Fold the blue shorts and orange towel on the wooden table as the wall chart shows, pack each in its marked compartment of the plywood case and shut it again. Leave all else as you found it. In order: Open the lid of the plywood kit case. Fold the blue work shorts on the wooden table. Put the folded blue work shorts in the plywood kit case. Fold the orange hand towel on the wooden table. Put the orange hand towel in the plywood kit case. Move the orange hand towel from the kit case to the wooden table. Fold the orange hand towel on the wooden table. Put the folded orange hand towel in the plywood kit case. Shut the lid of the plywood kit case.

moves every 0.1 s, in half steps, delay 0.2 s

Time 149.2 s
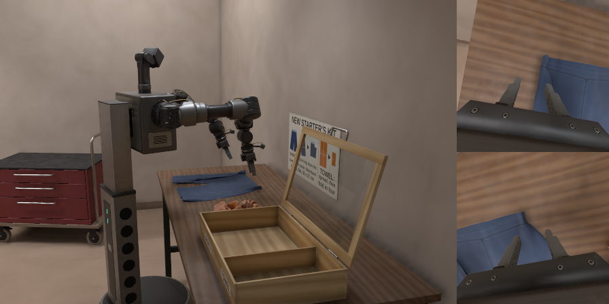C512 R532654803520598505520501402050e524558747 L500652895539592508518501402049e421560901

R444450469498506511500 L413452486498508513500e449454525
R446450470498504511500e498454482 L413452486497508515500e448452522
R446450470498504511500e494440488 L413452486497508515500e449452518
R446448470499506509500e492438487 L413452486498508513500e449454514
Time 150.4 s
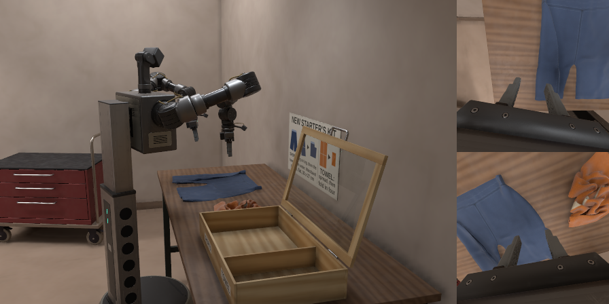C512 R499622784504600501508500400050e522528735 L447622887516599501501501400049e388533912

R475478487498502506500 L459478493499504509500
R489490495 L481490496
hold
R500500500
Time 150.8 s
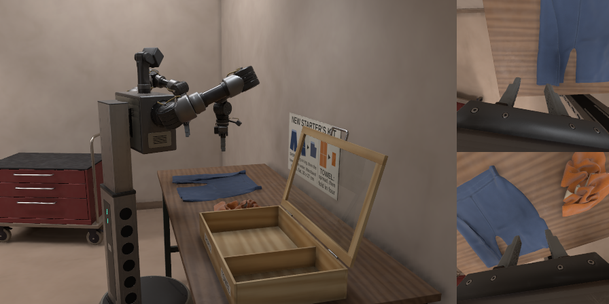C512 R492616780500600500506500400050e520522731 L436615885510600500497500400049e379528912

hold
hold
hold
B500500502
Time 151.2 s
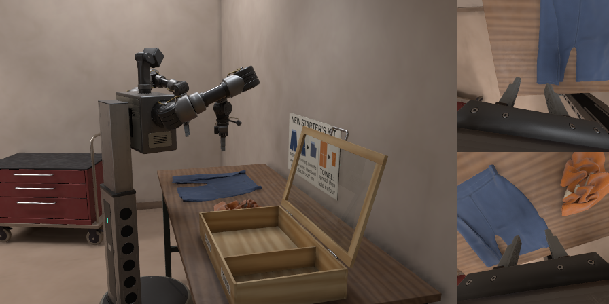C512 R492616780500600500506500400050e520522731 L436615885509600500497500400049e378528912

B500500508
B500500517
B500500527
L496500502 B500500537
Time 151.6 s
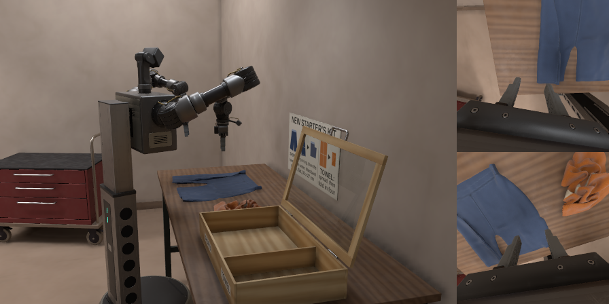C512 R492616781500600500508500400050e520522732 L434615885509600500499500400049e377528912

R498498503 B500500545
L497500501 B500500554
B500500561
L498500499 B500500567
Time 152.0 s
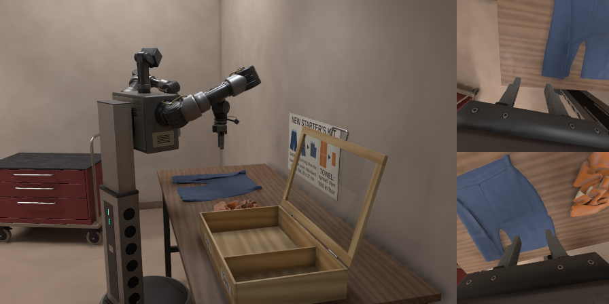C512 R488616794500600500519500402050e522522746 L419616890509600501510500401049e361528911

B500500572
L497500501 B500500576
R497500501 B500500579
B500500583
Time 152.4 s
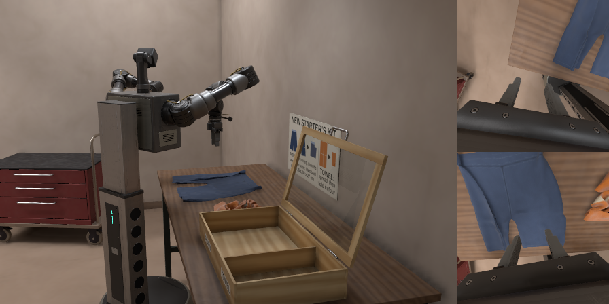C512 R479615814500600500539500408050e522522773 L392616895509600502530500405049e332528903

B500500583
B500500582
B500500582
B500500578
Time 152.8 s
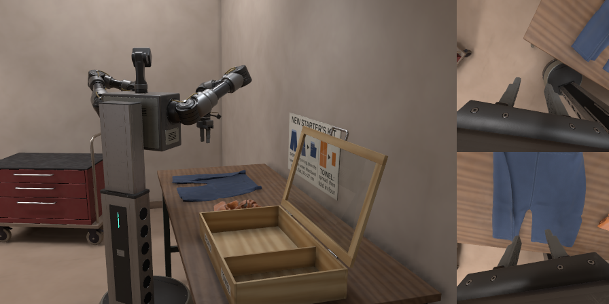C512 R461616838500600500562500422050e512522814 L355616892508600505555500416049e292528881

B500500576
B500500570
B500500565
B500500557
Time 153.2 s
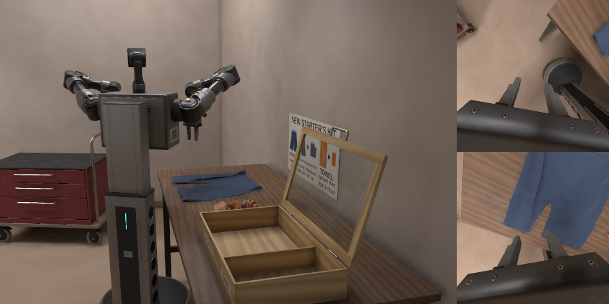C512 R444616851500600500577500436050e501522835 L330616883507600506570500429049e273528863

B500500548
B500500542
R503500499 L503498499 B500500532
R503500499 B500500523
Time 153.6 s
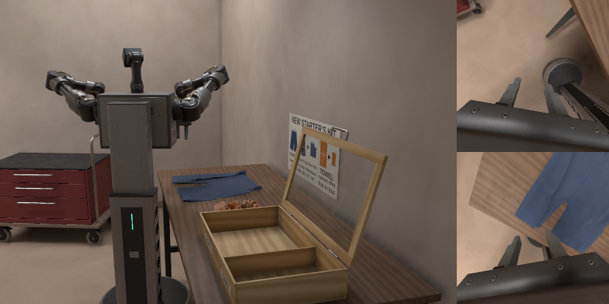C512 R427616860500600500587500450050e484522857 L309616871505600507582500443049e254528838

L504500501 B500500513
R506500499
L503500502
R503500499
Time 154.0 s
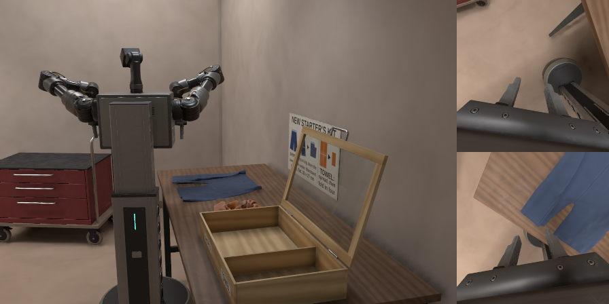C512 R423615862500600500589500454050e479522861 L304616868505600507584500446049e251528833

hold
hold
R515504506500504500500 L519504496501504498500
R536512511501510498500 L545508492502508497500
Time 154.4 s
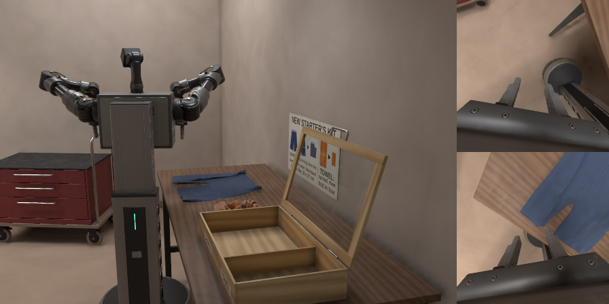C512 R423616862500600500589500454050e480522861 L305616868505600507584500446049e251528833

R562520519501516498500 L576514489505514496500
R579526526503520499500 L596516488507518493500
R587528529503522499500 L603520484507520493500e557500554
R586526528502522497500 L605520482506520492500e566500555
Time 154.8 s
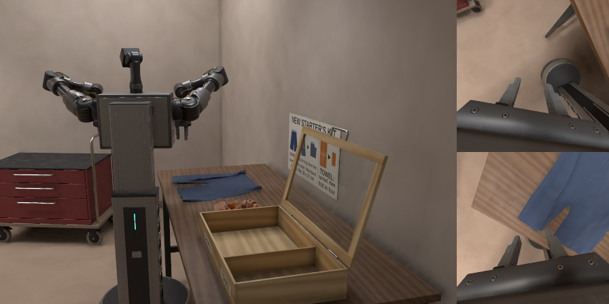C512 R434619866501600501584500446050e489526859 L317618866509599510579499439049e258529840

R583526528502524497500 L603520481506520492500e575502557
R583526528504524498500 L603520481507520490500
R584526529504522498500 L603520481508520491500
R586526528502522497500e552520468 L606520483508520491500
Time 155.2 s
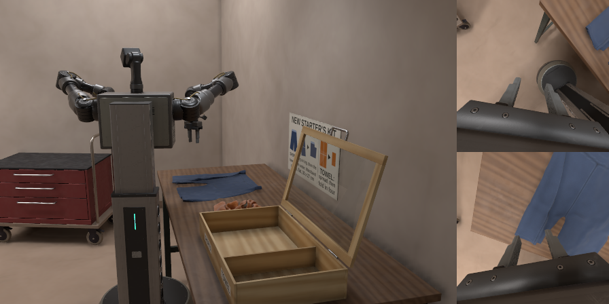C512 R451624871502600502574500433050e503532853 L338622863515598513570498429049e272529851

R586528528502522497500 L606518483507520493500
R586528528502524497500 L605520482506520492500
R582530525502522497500 L602520483507520490500e593522535
R581530524504522498500 L602520483507520490500e594522529
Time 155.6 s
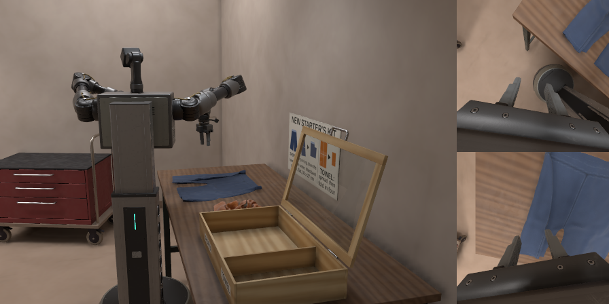C512 R466629877504600503564500423050e510536848 L357626860521597515561499421049e286531859

R580534521503520495500 L599524483507518493500
R581538520503520495500 L597532482505518493500
R582542518502518497500 L593542482503518495500
R579546516502518497500e524528480 L587550483502518497500
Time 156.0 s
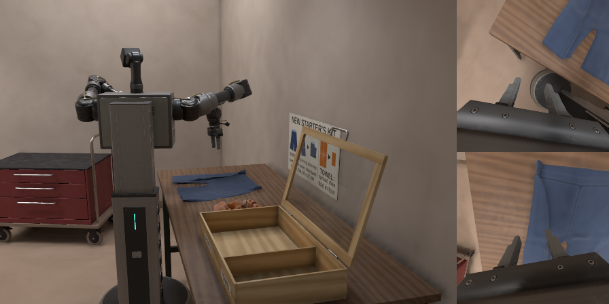C512 R482636881507600503552500415050e518542842 L377631857528595516550500413049e305536866

R576546516502516497500e517528485 L585554483501516498500
R578546517503518495500e516536487 L586558481500516500500
R579544516503518495500e517542485 L586560481500516500500
R579546516502518497500 L585560483500516500500
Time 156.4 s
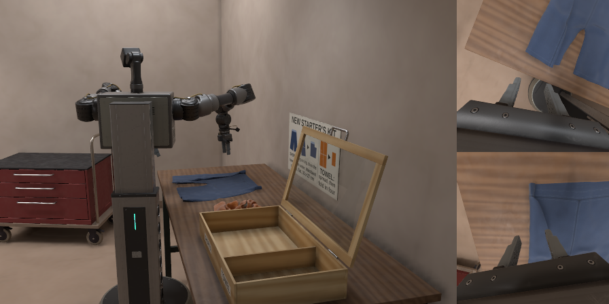C512 R498645885509600504541500409050e523548839 L395641853531594513539500408049e323547870

R579546516502518497500e510540492 L583560482501514498500e578554489
R576544516501516496500e509538494 L580558482501514498500
R564536513502514497500e504528498 L566546485501512498500
R545526509502510497500e499518502 L548532490500510500500
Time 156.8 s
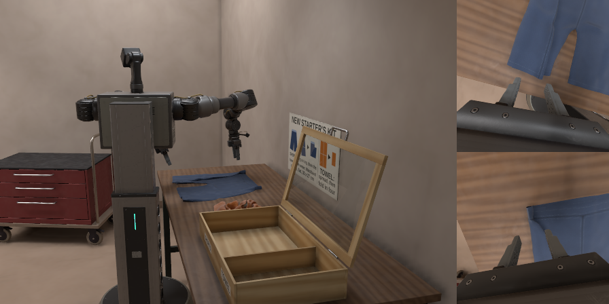C512 R516656889512599503528499404050e526558836 L415655849533594509528500404049e343561868

R524512504 L523518494
R506502502501502498500
L499498502
hold
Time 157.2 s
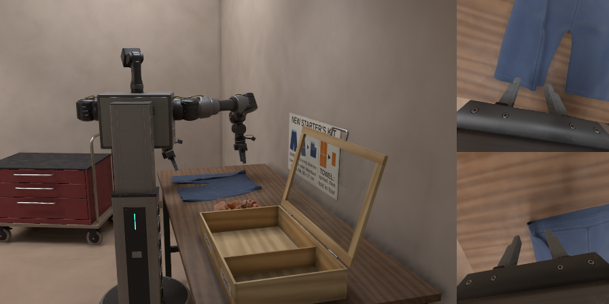C512 R523659890513599503524500403050e526560837 L421659848533594508523500403049e349565866

L500500500
hold
R500504500 L498504499500500500497
R499520502 L491520496
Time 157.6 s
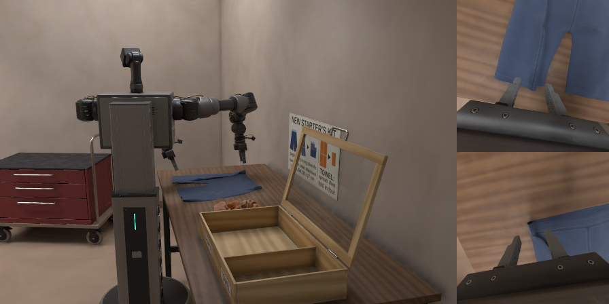C512 R523659890513599503523500403050e526560836 L421659848533594508523500403049e349565866

R501538503 L483540493
R501552503 L478552490
R501554503 L480554491e480556501
R502552501 L487550494e477566498
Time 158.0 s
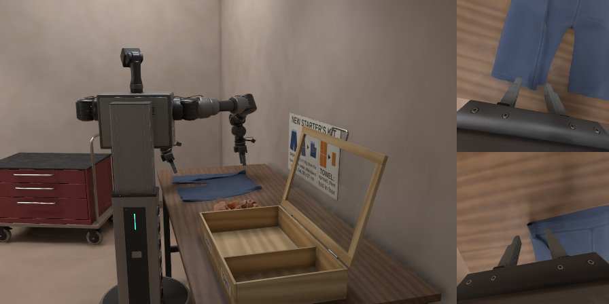C512 R523664890513599503523500403050e525562838 L419664847533594508523500403046e348568866

R500548500 L494548498500500500497e483558496
R500542500 L497542501500500500497
R500536500e494528501 L498536499
R500528500e497524498 L500528500
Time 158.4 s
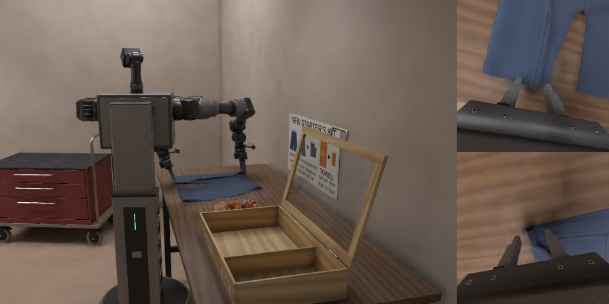C512 R523676891513599503523500403050e522569841 L417675846533594508523500403043e344581865

R500522500 L500522500e492530494
R498512499
L498506499
R500506500
